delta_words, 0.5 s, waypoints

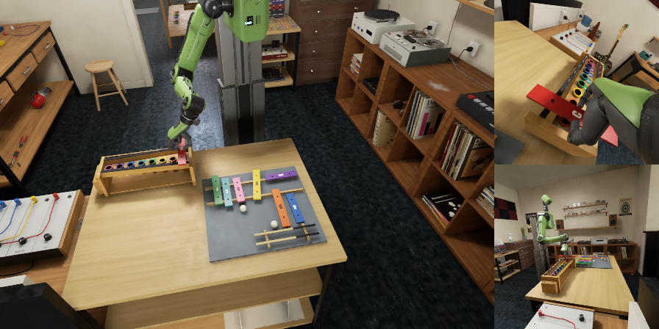R -316 830 1011, 8 100 -4, -98 8 -18, 16, tips 16 25 107, 17 67 108, 6 45 62, -11 43 56. Base. Camera 981, -2 68 74, 100 3 0

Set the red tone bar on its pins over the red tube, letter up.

R down 10 tipaway 1 close 15t501510496i502489495m500499501r500500500 B500500500
